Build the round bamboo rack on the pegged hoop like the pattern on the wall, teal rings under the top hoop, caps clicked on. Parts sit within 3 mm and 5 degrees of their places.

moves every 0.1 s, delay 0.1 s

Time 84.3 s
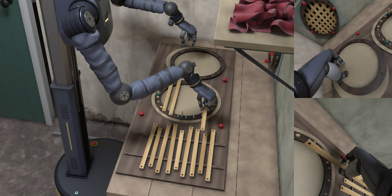C539 R567802598497599486598500479005t515532625i516560626m507545563r490542556l478542551e476760571 L556792715500600500402500520012t515472624i515434626m506456574r490460566l479461560e461742756

R492501550500499500500
R493502546
R493504541e506498521
R494509530e509496510
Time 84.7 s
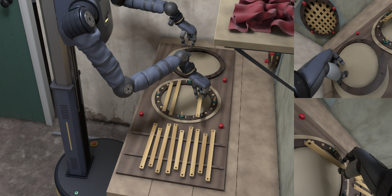C539 R564802620497599486598500480005t515532625i516560626m507545563r490542556l478542551e478759582 L556792715500600500402500520012t515472624i515434626m506456574r490460566l479461560e461743756

R497514519e509495502
R499517508e507495498
R500516502e503497498
R499512500
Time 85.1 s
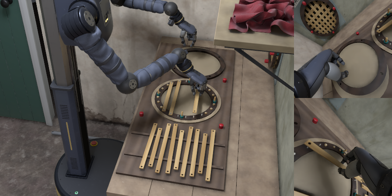C539 R563808627497599485598500480005t515532625i516560626m507545563r490542556l478542551e481758583 L556792715500600500402500520012t515472624i515434626m506456574r490460566l479461560e461742756

R499507500
R500504500
hold
hold
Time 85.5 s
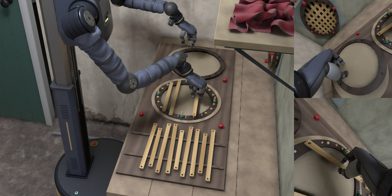C539 R562812627497599486598500480005t515532625i516560626m507545563r490542556l478542551e481758583 L556792715500600500402500520012t515472624i515434626m506456574r490460566l479461560e461742756

hold
Rt502513496r500501500l501499501
hold
hold
Rl501499501
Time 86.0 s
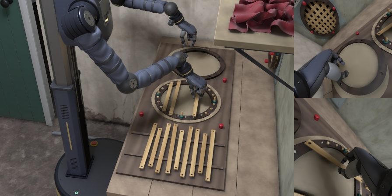C539 R563811627497599486598500480005t515532624i516560626m507545563r490543556l479541552e481758583 L556792715500600500402500520012t515472624i515434626m506456574r490460566l479461560e461742756

hold
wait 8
R500502500
R500504499
R499505500
